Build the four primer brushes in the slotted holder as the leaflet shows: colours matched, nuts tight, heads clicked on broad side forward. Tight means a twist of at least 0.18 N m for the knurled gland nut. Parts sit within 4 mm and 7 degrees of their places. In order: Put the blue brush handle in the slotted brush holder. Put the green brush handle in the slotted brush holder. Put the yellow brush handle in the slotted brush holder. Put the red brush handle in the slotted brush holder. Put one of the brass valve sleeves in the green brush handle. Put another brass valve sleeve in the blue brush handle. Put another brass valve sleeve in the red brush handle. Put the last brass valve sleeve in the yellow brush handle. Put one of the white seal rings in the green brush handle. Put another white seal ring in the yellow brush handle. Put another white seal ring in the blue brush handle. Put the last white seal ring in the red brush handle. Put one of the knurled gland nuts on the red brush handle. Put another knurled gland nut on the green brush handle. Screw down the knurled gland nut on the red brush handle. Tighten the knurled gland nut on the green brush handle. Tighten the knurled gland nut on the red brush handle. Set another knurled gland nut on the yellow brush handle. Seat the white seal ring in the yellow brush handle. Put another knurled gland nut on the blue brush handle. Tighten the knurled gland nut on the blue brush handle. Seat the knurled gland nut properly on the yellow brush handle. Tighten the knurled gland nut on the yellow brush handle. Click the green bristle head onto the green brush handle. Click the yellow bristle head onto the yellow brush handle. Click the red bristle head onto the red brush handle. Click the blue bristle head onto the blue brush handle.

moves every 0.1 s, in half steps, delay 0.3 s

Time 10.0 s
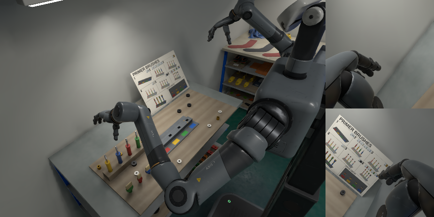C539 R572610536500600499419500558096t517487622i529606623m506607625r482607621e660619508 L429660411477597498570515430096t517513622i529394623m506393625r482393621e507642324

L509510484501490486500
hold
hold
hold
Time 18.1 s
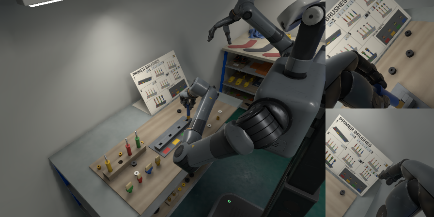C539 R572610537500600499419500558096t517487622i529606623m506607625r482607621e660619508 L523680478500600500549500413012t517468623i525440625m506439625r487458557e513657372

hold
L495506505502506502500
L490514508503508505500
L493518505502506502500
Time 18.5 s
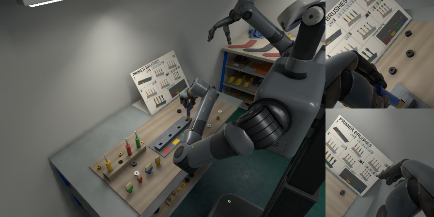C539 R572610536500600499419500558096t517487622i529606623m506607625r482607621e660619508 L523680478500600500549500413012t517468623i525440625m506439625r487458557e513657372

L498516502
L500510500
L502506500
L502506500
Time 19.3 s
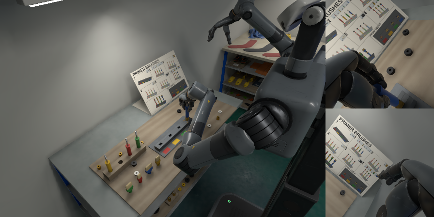C539 R572610537500600499419500558096t517487622i529606623m506607625r482607621e660619508 L522685479499600501545502411012t517468623i525440625m506439625r487458557e513658370

hold
L500500500
hold
L500502498
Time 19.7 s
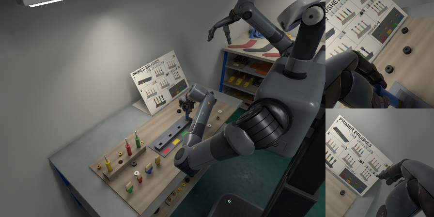C539 R572610537500600499419500558096t517487622i529606623m506607625r482607621e660619508 L522688479499600501545502411012t517468623i525440625m506439625r486457557e514658370

L500510498
L500520500t501489497i500505498m500506497
L500518500t500496499i500502499m500502499
L500510500t500501500i500499500m500499500
Lt500501500i500499500m500499500
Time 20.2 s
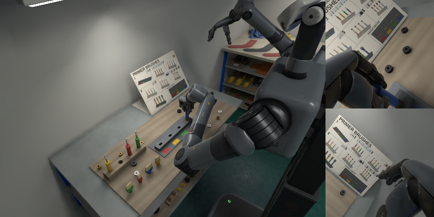C539 R572610537500600499419500558096t517487622i529606623m506607625r482607621e660619508 L522689479499600501545502411012t517468623i525440625m506439625r486457557e514659369

Lt500502500i500498500m500498500
L500504500t500502500i500497500m500498500
L500498500t500506500i501493500m500493500r500501501
L500474498t500510500i501489500m500489500r500501505
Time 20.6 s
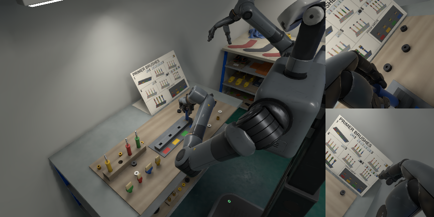C539 R572610536500600499419500558096t517487622i529606623m506607625r482607621e660619508 L522691479499600502545502411015t517470623i525439624m506438625r486457557e515659369

L496448497t500502500i500497500m500497500r500503507
L482444488t500504500i500495500m500496500r500502507
L462452474t500504500i500495500m500496500r500501505
L437464457500498500500r500500503
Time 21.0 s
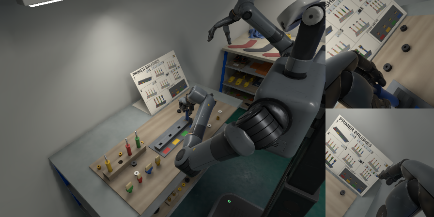C539 R572610537500600499419500558096t517487622i529606623m506607625r482607621e660619508 L522688479499600502545502411030t516477623i526430624m506430625r487458559e514658370

L419474443e469480441
L412480438498498500500i500499500r500500501
L411484436
L411488436498498498500
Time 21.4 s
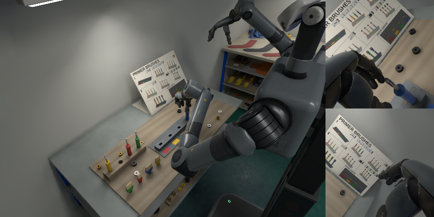C539 R572610537500600499419500558096t517487622i529606623m506607625r482607621e660619508 L514679474499600502545502411038t516480623i526426624m506426625r487460565e510656365

L411490436
L411490436498498500500
L411492436
L411492436500496500500
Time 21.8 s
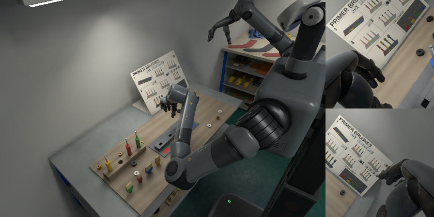C539 R572610536500600499419500558096t517487622i529606623m506607625r482607621e660619508 L494675459499600501546501411040t516481623i526425624m506425625r487460566e505652350

L413494434
L413494434498498500500
L415492436
L429494445
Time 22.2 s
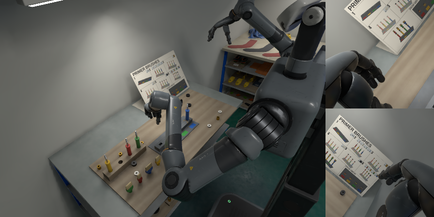C539 R572610536500600499419500558096t517487622i529606623m506607625r482607621e660619508 L475673445500600501548501412040t516481623i526425624m506425625r487460566e504646337

L447496459500498500500
L472496478
L491498494
L500500500
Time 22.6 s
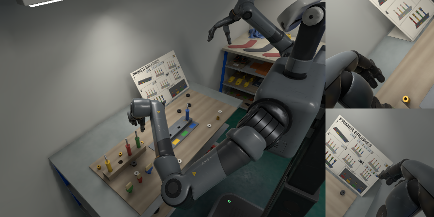C539 R572610536500600499419500558096t517487622i529606623m506607625r482607621e660619508 L456672430500600500549500413040t516481623i526425624m506425625r487460566e503640328

hold
L500504500t500497500i500502500m500503500
L500524498t500496500i500504500m500504500
L502546498t500499500i500501500m500501500
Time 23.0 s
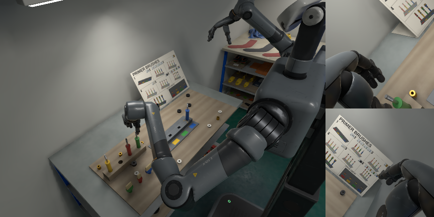C539 R572610536500600499419500558096t517487622i529606623m506607625r482607621e660619508 L454671429500600500549500413040t516481623i526425624m506425625r487460566e503640328

L502564500t501495499i500502500m500502499
L500570500t500499500m500501500
L500560500t501496500i500502500m500503500
L500544500500500500500t501493499i500504499m500505499r500500497
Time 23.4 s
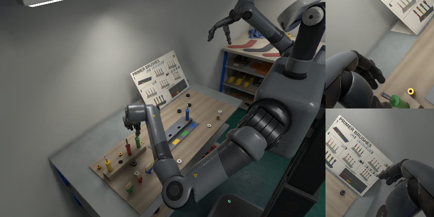C539 R572610536500600499419500558096t517487622i529606623m506607625r482607621e660619508 L454676428500600500549500413034t516479623i526427624m506428625r487460566e504641327

L502530500t500497500i500504500m500504500r500500501
L500522498t500497500i500504500m500505500r500500501
Lt499499501m500504501
L500504500t500498500i500504500m500505500
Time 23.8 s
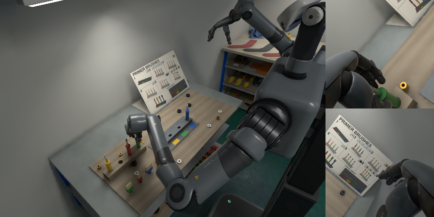C539 R572610537500600499419500558096t517487622i529606623m506607625r482607621e660619508 L454690428500600499549499413026t517473623i526430624m506432624r487460565e507646328

Lt500497500m500505500
Lt500496500i500504500m500505500
Li500504500m500505500
L500496500t500502500i500504500m500500499
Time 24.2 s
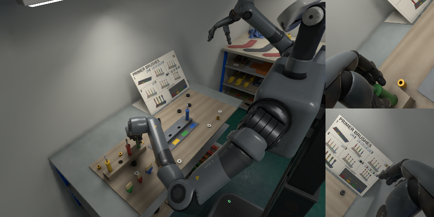C539 R572610536500600499419500558096t517487622i529606623m506607625r482607621e660619508 L454692428500600500549500413020t517472623i525434624m506437625r487460567e508647328

L500484500i500504500m500500499
L500468500i500504500
L502450500i500504500e487476493
L509438504
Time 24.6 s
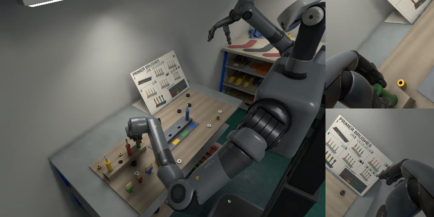C539 R572610536500600499419500558096t517487622i529606623m506607625r482607621e660619508 L454692428500600500549500413015t517471624i525438624m506439625r487460567e507647328

L532444523t500494499i500501499m500502499r500500499
L559462540t501489498i500502499m500504499r500500497
L579478554t501484496i500504498m500506498
L588488562t501485496i499506498m500507497r500500497
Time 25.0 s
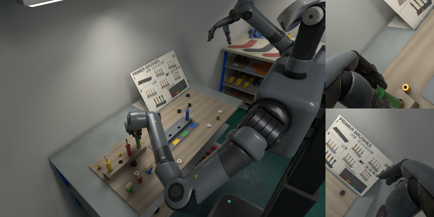C539 R572610536500600499419500558096t517487622i529606623m506607625r482607621e660619508 L455681429500600500549500413017t517473624i525442625m506439624r487460567e505643328

L592498561i499507498r500500497
L594502559i499508497m500508496r500500497
L594506559m500508497r500500497
L595508557r500500497
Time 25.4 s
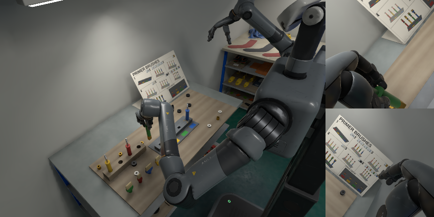C539 R572610537500600499419500558096t517487622i529606623m506607625r482607621e660619508 L473677442500600500549500413012t517469623i525441624m506439624r487460563e505647336

L595512557
L592514553t502486496i500506498r500499497
L579512544
L559510532
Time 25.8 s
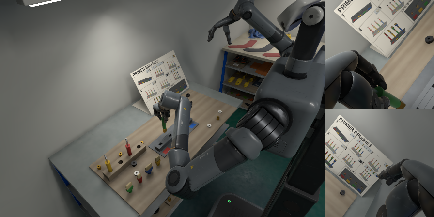C539 R572610536500600499419500558096t517487622i529606623m506607625r482607621e660619508 L493678455500600500549500413012t517469623i524442624m506440624r487460560e507654348

L531506516
L509502504r500499499
hold
hold
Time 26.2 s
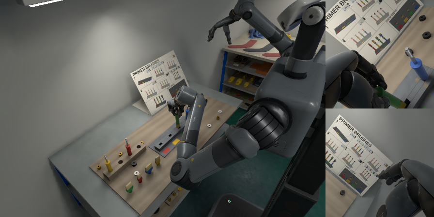C539 R572610537500600499419500558096t517487622i529606623m506607625r482607621e660619508 L508681463500600500549500413012t517469623i524442624m506440624r487459557e510657355

hold
hold
L502502502501504504500
L504502503502506509500
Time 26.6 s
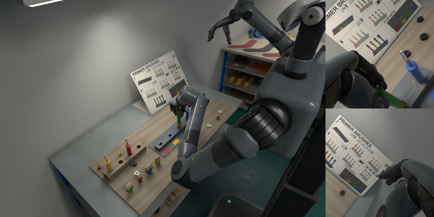C539 R572610536500600499419500558096t517487622i529606623m506607625r482607621e660619508 L509681464500600500549500413012t517469623i524442624m506440624r487458556e510657356

L502502500503504507500
L500504500
L500504500
L500506500
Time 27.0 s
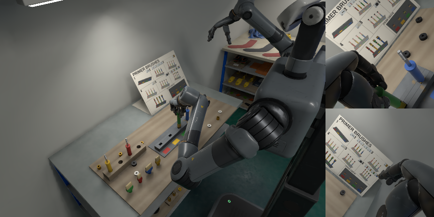C539 R572610537500600499419500558096t517487622i529606623m506607625r482607621e660619508 L509682464496600501547502412012t517469623i524442624m506440624r487458556e510657356

L500506500
L500508498
L500512498
L500516500
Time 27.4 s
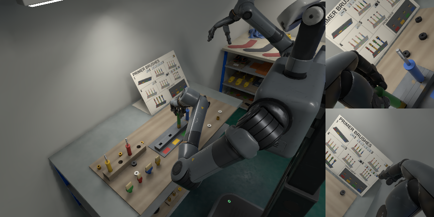C539 R572610537500600499419500558096t517487622i529606623m506607625r482607621e660619508 L509683464496600501547503412012t517469623i524442624m506440624r487458556e511658355

L500512500
hold
hold
hold
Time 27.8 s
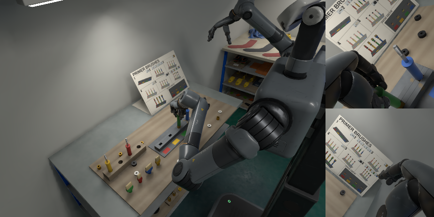C539 R572610536500600499419500558096t517487622i529606623m506607625r482607621e660619508 L509686464496600501547503412012t517469623i524442624m506440624r487458556e511658354

L500510500
L500522500t501490497i500505498m500506497r500499500
L500520500t500496499i500502499m500502499r500499500
L500510500t500501500i500499500m500499500r500501500
Lt500501500r500501500
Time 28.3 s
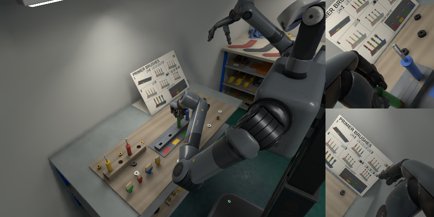C539 R572610536500600499419500558096t517487622i529606623m506607625r482607621e660619508 L509688464496600501547503412012t517469623i524442624m506440624r487458556e512659354

Lt500502500i500498500m500498500
Lt500502500i500497500m500497500
L500496500t500506500i501492500m500492500r500500502e494494499
L500472498t500509500i501488500m500489500r500501505e487490504
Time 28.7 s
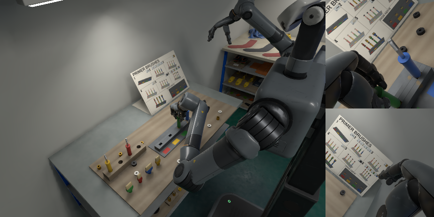C539 R572610536500600499419500558096t517487622i529606623m506607625r482607621e660619508 L509689464496600501547503412015t517471623i525441624m506439624r487458556e512659354

L496448497t500501500i500495500m500497500r500501507e484486507
L478444486500498500500t500504500i501493501m500495500r500502506
L457452471t500503500i501494501m500496500r500501505
L434464454500496498500
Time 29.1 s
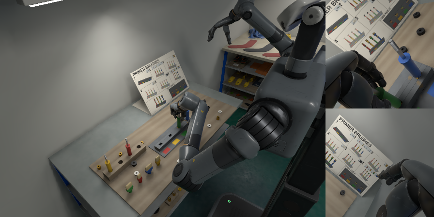C539 R572610536500600499419500558096t517487622i529606623m506607625r482607621e660619508 L509686464496600501547503412030t517478623i525432624m506430624r487459560e510657354

L417472443500496498500r500500502
L410478437498496498500
L408480437498494500500r500500501
L409484435500492500500
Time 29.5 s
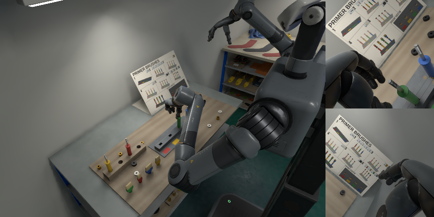C539 R572610537500600499419500558096t517487622i529606623m506607625r482607621e660619508 L498676457497600501549503413038t517481623i526425625m506426624r487460565e507653346

L411486436500494498500
L411490434498494498500
L412492432498492500500
L412494430500492500500e499466453
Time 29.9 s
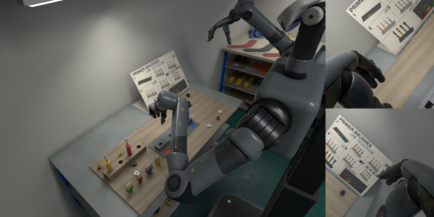C539 R572610537500600499419500558096t517487622i529606623m506607625r482607621e660619508 L478672442498600501552502415039t517481623i526425625m506425624r487460566e505647333

L414496428500494498500e500468457
L416496428498494498500e503472464
L417498426498492500500
L417500425500492500500
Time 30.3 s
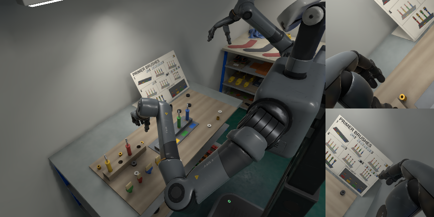C539 R572610536500600499419500558096t517487622i529606623m506607625r482607621e660619508 L461670429498600501556501417039t517481623i526425625m506425624r487460567e505642326

L417502423500494500500
L419504423498494500500
L423504426
L435504436500496500500
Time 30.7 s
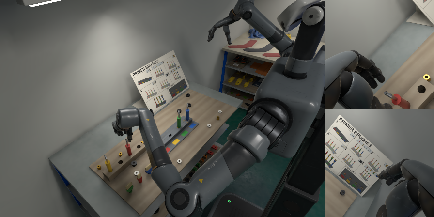C539 R572610537500600499419500558096t517487622i529606623m506607625r482607621e660619508 L441670411500600500560500420039t517481623i526425625m506425624r487460567e506635318

L452504452
L474502475
L493500493
hold
